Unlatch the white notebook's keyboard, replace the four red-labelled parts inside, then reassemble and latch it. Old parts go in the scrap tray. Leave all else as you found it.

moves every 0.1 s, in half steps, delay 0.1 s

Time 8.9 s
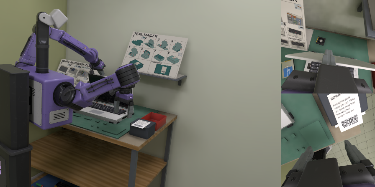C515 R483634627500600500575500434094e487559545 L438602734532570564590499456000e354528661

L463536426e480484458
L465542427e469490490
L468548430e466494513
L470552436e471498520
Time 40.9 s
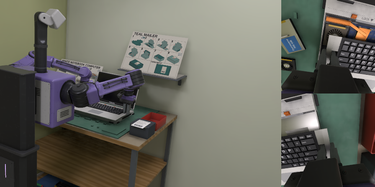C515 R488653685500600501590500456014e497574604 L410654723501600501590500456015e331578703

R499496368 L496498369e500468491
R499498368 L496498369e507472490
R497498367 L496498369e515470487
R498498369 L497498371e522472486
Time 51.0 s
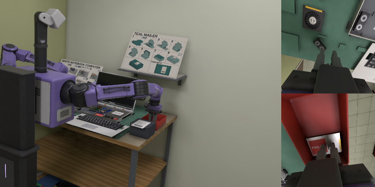C515 R530656668500600500590500456016e503583591 L374646697497600496596501471023e294569695

R498426499 L512508569504422502500e519496506
R498444499 L512510571504420502500
R500468500 L513510574504418502500
L513508572504418502500
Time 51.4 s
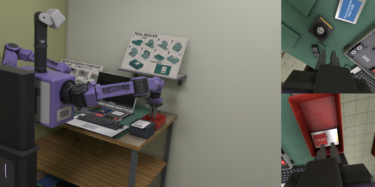C515 R530646668500600500590500456016e502579589 L376648710498600496598503519017e298568696

L513508572504418500500e531488505
L512508571506420501500e531492505
L512508571504420500500e534494507
L512508571504418500500e539494507
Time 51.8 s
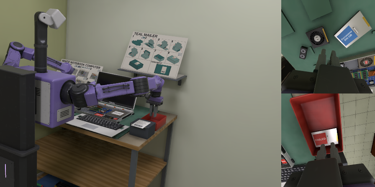C515 R530645668500600500590500456016e502579589 L378649721498600498580503560017e303566697

L513508572504418500500e541494507
L511508573504418500500e542498508
L512508571503420499500e551490504
L511510569503422499500e563480498
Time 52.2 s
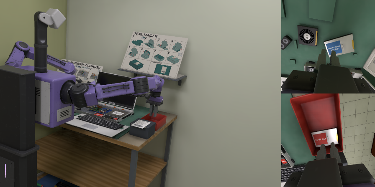C515 R530645668500600500590500456016e502579589 L380651736499600499535502594017e312565698

L510506560504434500500e565474492
R500500500 L508504545504450500500e554478492
L505500527503470499500e534486493
hold
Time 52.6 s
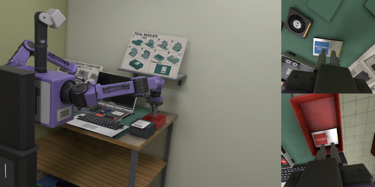C515 R530645668500600500590500456016e502579589 L382652744499600500503500600017e321562698

hold
hold
hold
hold
hold
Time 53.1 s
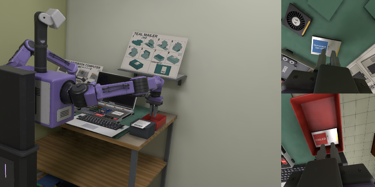C515 R530645668500600500590500456016e502579589 L382652745500600500500500600017e323561697

L500512500
L500524500e510504502
L502536501500502500500e520504500
L502538501e525500498
L502532501e523500497
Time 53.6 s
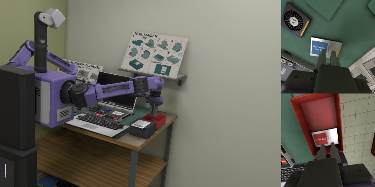C515 R530645668500600500590500456016e502579589 L382655745500600500500500600017e325562697

L500524500501500498500e519498498
Le509500500
hold
hold
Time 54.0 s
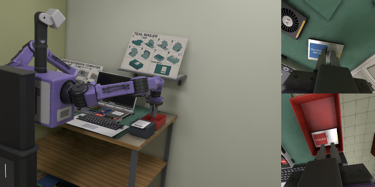C515 R530645668500600500590500456016e502579589 L382660745500600500501500600017e328562697

L500500500500500500484
L500502500
Le508496497
hold
